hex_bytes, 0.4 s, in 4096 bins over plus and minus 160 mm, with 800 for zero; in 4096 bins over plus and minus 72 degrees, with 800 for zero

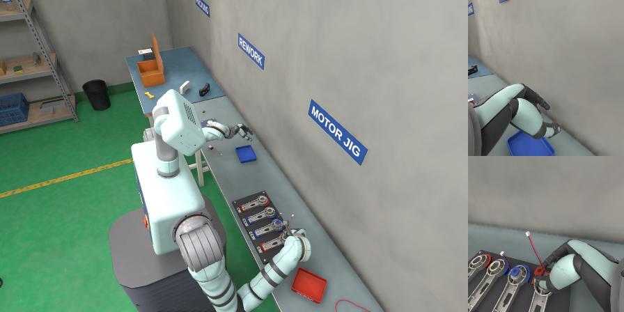R 214 999 596, -43 68 59, 90 27 35, 7, tips 13 25 104, 13 51 105, 6 37 53. L 81 917 1077, 79 61 -9, -11 1 -99, 18, tips 12 -18 105, 13 -61 106, 5 -37 62. Base. Camera 1080, 0 70 71, 100 0 0

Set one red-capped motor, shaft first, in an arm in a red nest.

7C18198478008057FCFFF7F97AA8247EE84E81E8008008007FF7FB805800800800C4E800800800800800800800800800800800800
